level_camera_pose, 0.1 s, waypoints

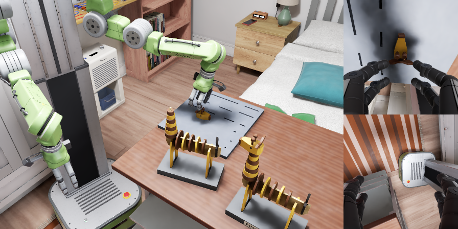R -393 763 675, -14 97 18, -61 -23 76, 126, tips 18 -74 147, 18 74 147, -18 74 147, -18 -74 147. L 96 766 1055, -18 98 11, -52 0 -86, 42, tips 18 29 147, 18 -29 147, -18 -28 146, -18 29 147. Base. Camera 855, -2 62 79, 100 3 0
R402691419486597518439477576126t500500500i500500500m500500500r500500500 L524691514482598511448500414042t500500500i500500500m500500500r500500500 B500500500

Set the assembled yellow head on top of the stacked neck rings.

Rr500500501 L523692514482598511447499415042
